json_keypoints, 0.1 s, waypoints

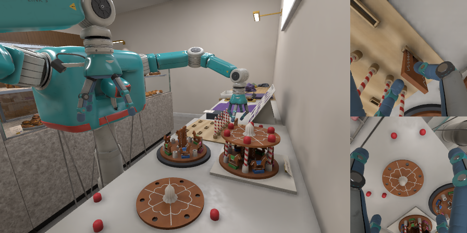R 334 -246 1136, 0 -1 -100, 0 100 -1, 126, tips 0 -73 123, 72 0 123, 0 72 123, -72 0 123. L 556 373 962, 0 0 -100, 100 -9 0, 24, tips 0 19 123, 96 0 108, 0 -18 123, -96 0 108. Base. Camera 671 -536 1224, -45 85 -27, 89 45 -5
{"right": {"points": [334.1, -245.3, 1256.3, 334.2, -318.9, 1136.6, 334.3, -172.8, 1135.9], "thumb": [0.0, -72.6, 123.2], "index": [72.4, 0.0, 123.3], "middle": [0.0, 72.4, 123.3], "ring": [-72.4, 0.0, 123.3]}, "left": {"points": [555.8, 372.7, 1082.2, 577.7, 370.9, 962.2, 534.0, 374.7, 962.1], "thumb": [0.0, 18.8, 122.9], "index": [96.3, 0.0, 108.1], "middle": [0.0, -18.4, 122.9], "ring": [-96.3, 0.0, 108.2]}, "base": [0.0, 0.0, 0.000]}

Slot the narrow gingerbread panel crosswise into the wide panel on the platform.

{"right": {"points": [334.6, -245.9, 1256.4, 334.5, -319.0, 1136.4, 334.5, -172.9, 1136.3]}, "left": {"points": [557.2, 373.2, 1068.2, 577.9, 370.8, 947.9, 533.8, 374.9, 948.4], "thumb": [0.0, 18.7, 122.9], "index": [96.4, 0.0, 108.1], "middle": [0.0, -18.7, 123.0], "ring": [-96.4, 0.0, 108.1]}, "base": [0.3, 0.1, -0.001]}
